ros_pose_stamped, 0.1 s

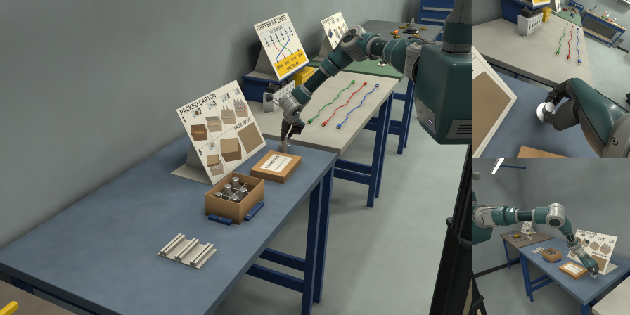R 388 -652 67, 25 -17 -95, -56 -83 0, 16, tips 15 32 124, 24 62 125, 5 62 125, -10 40 59, -21 40 53. Base. Camera 635 1235 878, -2 -90 -43, -100 2 0
pose: {position: {x: 0.3882, y: -0.6522, z: 0.0669}, orientation: {x: 0.945, y: -0.292, z: 0.144, w: 0.044}}
gripper: {position: 0.0156}
thumb: {thumb_x: 0.0148, thumb_y: 0.0315, thumb_z: 0.1237}
index: {index_x: 0.0243, index_y: 0.0620, index_z: 0.1251}
middle: {middle_x: 0.0052, middle_y: 0.0622, middle_z: 0.1249}
ring: {ring_x: -0.0097, ring_y: 0.0403, ring_z: 0.0590}
little: {little_x: -0.0212, little_y: 0.0401, little_z: 0.0535}
base: {forward: 0.0000, left: 0.0000, turn_left: 0.000}

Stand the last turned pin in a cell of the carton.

pose: {position: {x: 0.3882, y: -0.6524, z: 0.0676}, orientation: {x: 0.944, y: -0.292, z: 0.145, w: 0.044}}
gripper: {position: 0.0006}
thumb: {thumb_x: 0.0178, thumb_y: 0.0504, thumb_z: 0.1177}
index: {index_x: 0.0223, index_y: 0.0530, index_z: 0.1221}
middle: {middle_x: 0.0054, middle_y: 0.0542, middle_z: 0.1219}
ring: {ring_x: -0.0097, ring_y: 0.0414, ring_z: 0.0570}
little: {little_x: -0.0212, little_y: 0.0413, little_z: 0.0518}
